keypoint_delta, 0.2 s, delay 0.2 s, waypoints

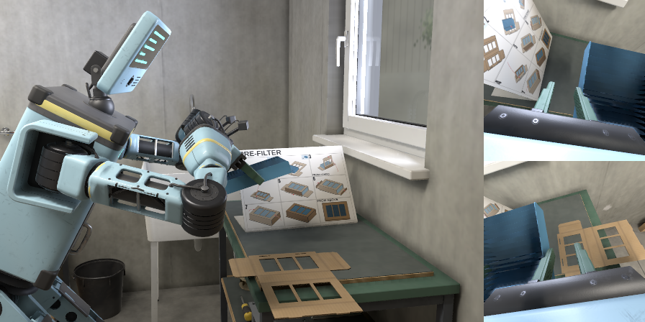R 40 269 1240, 72 69 11, 15 0 -99, 38. L 9 272 1424, 73 67 13, 16 1 -99, 38. Base. Camera 1294, 0 17 98, 100 1 0

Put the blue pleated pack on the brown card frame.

R498535503501497506503497497 L498534497503497491504499500 B500500500
